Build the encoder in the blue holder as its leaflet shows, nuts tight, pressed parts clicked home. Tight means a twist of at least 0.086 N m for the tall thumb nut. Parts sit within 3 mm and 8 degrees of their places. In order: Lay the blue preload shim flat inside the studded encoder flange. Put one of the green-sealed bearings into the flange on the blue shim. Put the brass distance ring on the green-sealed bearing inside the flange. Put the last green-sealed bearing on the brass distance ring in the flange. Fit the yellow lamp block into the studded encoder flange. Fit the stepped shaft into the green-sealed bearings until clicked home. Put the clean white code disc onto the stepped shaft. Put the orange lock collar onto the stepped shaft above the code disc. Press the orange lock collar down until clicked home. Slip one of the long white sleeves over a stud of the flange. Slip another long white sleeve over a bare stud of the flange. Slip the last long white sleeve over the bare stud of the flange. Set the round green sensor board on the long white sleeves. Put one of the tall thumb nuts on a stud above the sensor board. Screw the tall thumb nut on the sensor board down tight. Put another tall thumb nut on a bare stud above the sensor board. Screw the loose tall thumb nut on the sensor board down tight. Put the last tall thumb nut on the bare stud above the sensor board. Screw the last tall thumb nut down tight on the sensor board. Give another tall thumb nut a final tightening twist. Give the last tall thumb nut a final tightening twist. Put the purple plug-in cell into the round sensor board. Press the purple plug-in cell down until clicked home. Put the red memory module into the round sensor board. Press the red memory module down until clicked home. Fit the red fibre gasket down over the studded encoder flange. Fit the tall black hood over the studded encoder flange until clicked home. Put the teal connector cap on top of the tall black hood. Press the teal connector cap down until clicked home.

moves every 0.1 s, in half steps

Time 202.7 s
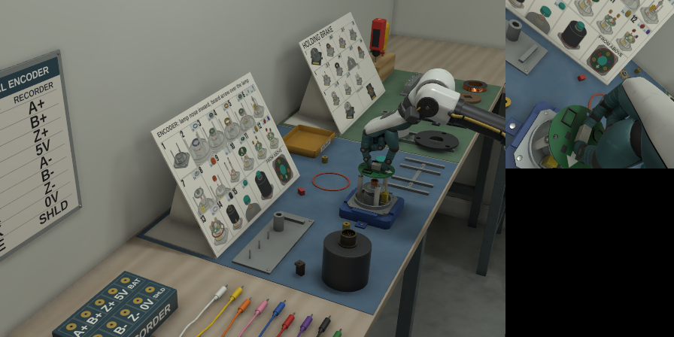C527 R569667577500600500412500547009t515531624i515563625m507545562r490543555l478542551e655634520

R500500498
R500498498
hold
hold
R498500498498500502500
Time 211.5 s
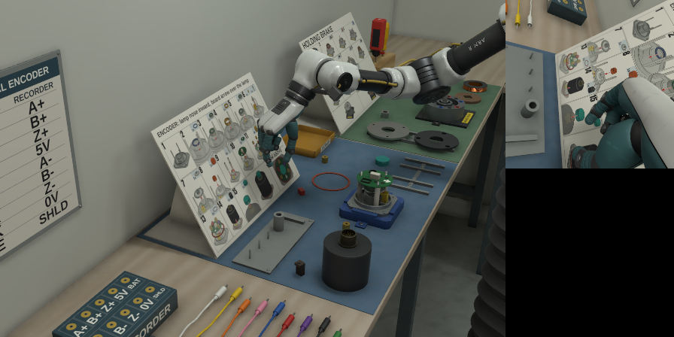C527 R512663575500600498414499449017t515524624i515570625m506543574r490540566l479539559e605632620

hold
R490486508500504500500
R477474518500508500500
R459458533500516500500
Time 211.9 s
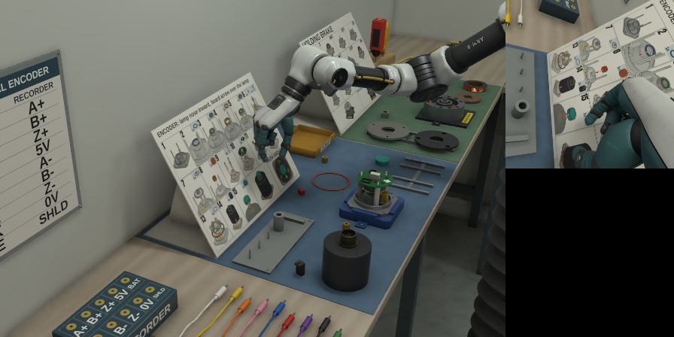C527 R510661577500600498413499451017t515524624i515570625m506543574r490540566l479539559e603630620

R446444547500522500500
R436428562501528502500
R432416572503532501500
R435408581502534499500
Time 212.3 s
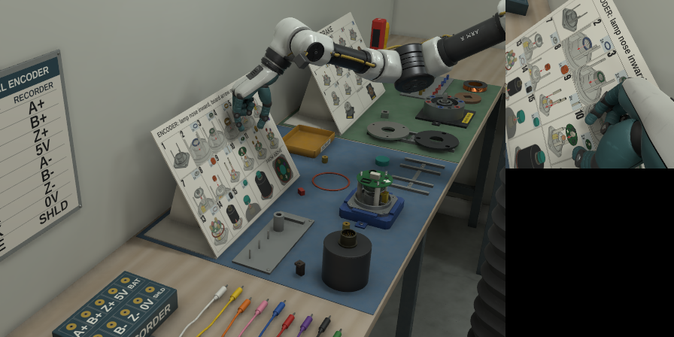C527 R495646591500600498404499472017t515524624i515570625m506543574r490540566l479539559e594623618

R443406585502536499500
R455414589503538501500
R467426590503538501500
R481448598503540501500
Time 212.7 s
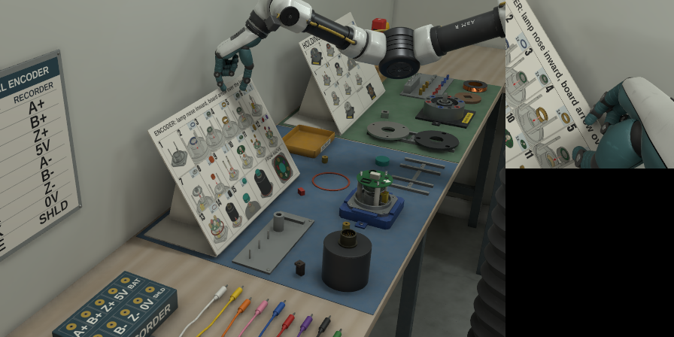C527 R485629610500600498400500498017t515524624i516569625m506543574r490540566l479539559e585613614

R494472604502542499500
R510488612502546499500i499502500
R524494615503548501500i499501500
R535500600503540501500
